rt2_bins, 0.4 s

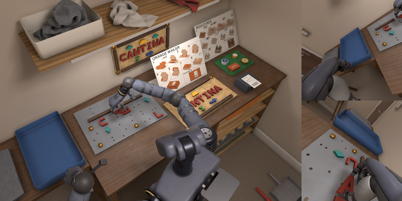R 651 -141 74, 1 0 -100, 36 93 0, 24, tips 15 20 124, 15 73 125, 7 44 66, -10 41 59, -21 40 53. L 361 301 252, 0 0 -100, -100 0 0, 96, tips 15 12 123, 21 -106 124, 4 -106 125, -13 -107 122, -28 -104 102. Base. Camera -138 368 1246, 45 -46 -76, -74 -67 -3

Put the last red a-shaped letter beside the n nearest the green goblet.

0 82 72 130 127 128 73 232 128 128 128 128 128 128 128 128 127 128 129 127 128 129 127 128 128 128 128 128 128 0 128 128 128 128 128 128 128 128 128 128 128 128 128 128 128 128 128 128
